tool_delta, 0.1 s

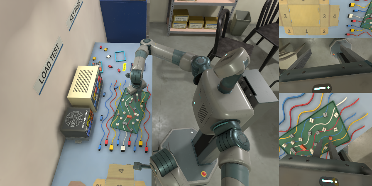R -30 1061 707, 0 100 -1, 81 0 58, 26. L 68 846 147, 0 100 0, -10 0 100, 128. Base. Camera 1119, -1 81 58, 100 1 0

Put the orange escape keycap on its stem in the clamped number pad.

R512523512499501524500 L500500500500500500500 B500500500
